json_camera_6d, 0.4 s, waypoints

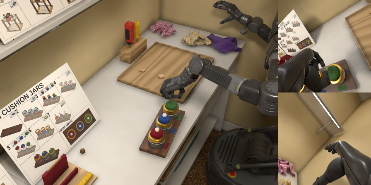R 470 -465 1921, -70 -5 72, -43 -77 -48, 96, tips 15 -12 123, 21 106 124, 4 106 125, -13 107 122, -28 104 102. L 139 27 1412, 0 78 63, 98 12 -15, 5, tips 18 -33 106, 18 -61 108, 6 -44 64, -10 -42 58, -22 -41 52. Base. Camera 1025, 0 -78 -63
{"right": {"position": [0.470, -0.465, 1.921], "rotation": [-0.571, 0.642, -0.511, -0.434, -0.765, -0.475], "gripper": 0.096, "thumb": [0.015, -0.012, 0.123], "index": [0.021, 0.106, 0.124], "middle": [0.004, 0.106, 0.125], "ring": [-0.013, 0.107, 0.122], "little": [-0.028, 0.104, 0.102]}, "left": {"position": [0.139, 0.027, 1.412], "rotation": [0.192, -0.617, 0.763, 0.981, 0.119, -0.152], "gripper": 0.005, "thumb": [0.018, -0.033, 0.106], "index": [0.018, -0.061, 0.108], "middle": [0.006, -0.044, 0.064], "ring": [-0.010, -0.042, 0.058], "little": [-0.022, -0.041, 0.052]}, "base": [0.000, 0.000, 0.000]}

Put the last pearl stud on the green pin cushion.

{"right": {"position": [0.470, -0.465, 1.921], "rotation": [-0.571, 0.642, -0.511, -0.434, -0.765, -0.476], "gripper": 0.096, "thumb": [0.015, -0.012, 0.123], "index": [0.021, 0.106, 0.124], "middle": [0.004, 0.106, 0.125], "ring": [-0.013, 0.107, 0.122], "little": [-0.028, 0.104, 0.102]}, "left": {"position": [0.143, 0.043, 1.425], "rotation": [0.192, -0.618, 0.763, 0.981, 0.119, -0.151], "gripper": 0.000, "thumb": [0.018, -0.035, 0.105], "index": [0.019, -0.056, 0.105], "middle": [0.006, -0.045, 0.064], "ring": [-0.011, -0.042, 0.057], "little": [-0.021, -0.041, 0.052]}, "base": [0.000, 0.000, 0.000]}
